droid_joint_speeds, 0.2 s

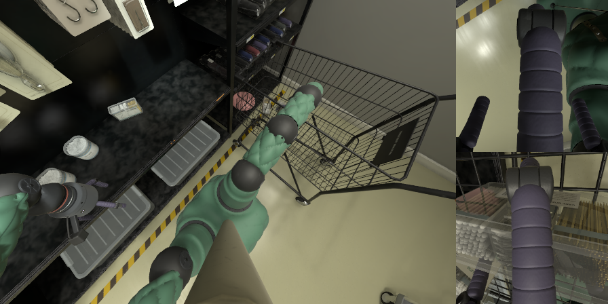R joints 89 43 20 54 31 44 -51, 128 -812 534, 36 -4 -93, -82 -49 -30, 102. L joints -15 -12 8 123 -21 68 24, 325 186 932, 0 0 -100, 0 -100 0, 102. Torso joints 12. Camera 7 -46 1457, 23 -28 -93, -77 -64 0

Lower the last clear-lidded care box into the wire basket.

[0.00, -0.26, 0.02, 0.17, -0.04, 0.06, 0.05, 0.00, 0.01, 0.00, 0.00, 0.00, 0.00, 0.00, -0.01, 0.00, 0.001]
